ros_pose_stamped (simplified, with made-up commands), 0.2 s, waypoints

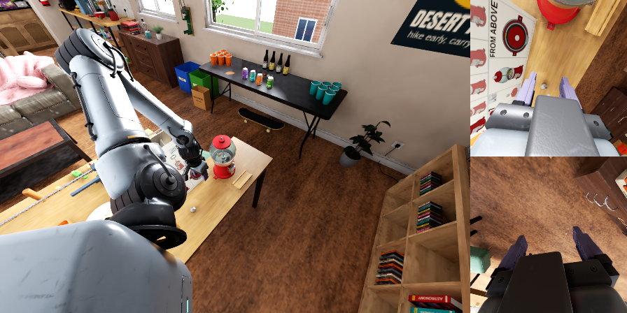R 602 -233 128, 0 0 -100, 0 -100 0, 94. L 85 541 191, 6 7 -100, 77 -64 0, 49. Base. Head 80 50. Camera 173 76 867, 11 63 -77, 98 -18 0
right_pose: {position: {x: 0.6016, y: -0.2330, z: 0.1284}, orientation: {x: -1.000, y: 0.000, z: 0.000, w: 0.000}}
right_gripper: {position: 0.0940}
left_pose: {position: {x: 0.0849, y: 0.5409, z: 0.1907}, orientation: {x: -0.905, y: -0.422, z: -0.043, w: 0.021}}
left_gripper: {position: 0.0485}
base: {forward: 0.0000, left: 0.0000, turn_left: 0.000}
head: {pan: 1.395, tilt: 0.877}

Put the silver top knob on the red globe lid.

right_pose: {position: {x: 0.6015, y: -0.2331, z: 0.1284}, orientation: {x: -1.000, y: 0.000, z: 0.000, w: 0.000}}
left_pose: {position: {x: 0.0569, y: 0.5086, z: 0.1637}, orientation: {x: -0.910, y: -0.414, z: -0.032, w: 0.012}}
